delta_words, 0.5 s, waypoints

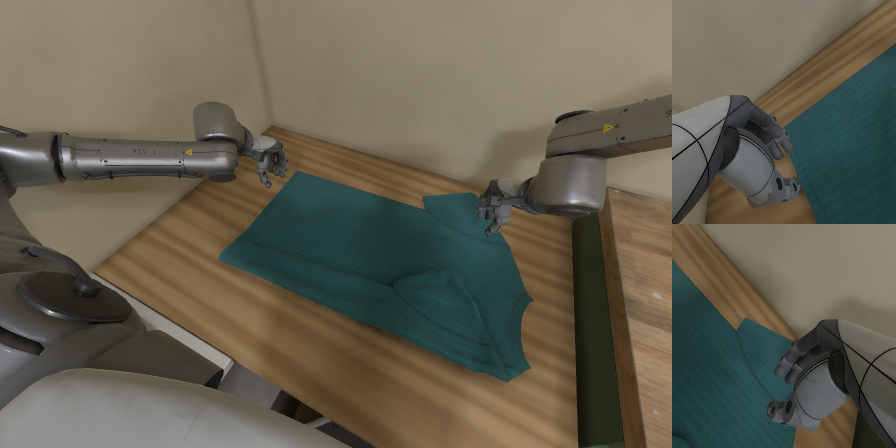R 337 481 425, 1 100 2, 14 -2 99, 31, tips 15 27 134, 25 74 135, 6 74 135, -11 75 132. L -165 499 598, 1 100 2, -45 2 -89, 32, tips 15 -27 134, 25 -74 135, 7 -74 135, -11 -75 131. Base. Head 26 49. Camera 596, 0 75 66, 100 0 0

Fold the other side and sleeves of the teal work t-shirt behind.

R right 21 down 60 away 168 ccw 1 open 1t500500500i500501500m500501500 L right 51 down 48 away 99 tipaway 1 ccw 1 open 1t500500500i500500500r500500500 B500500500
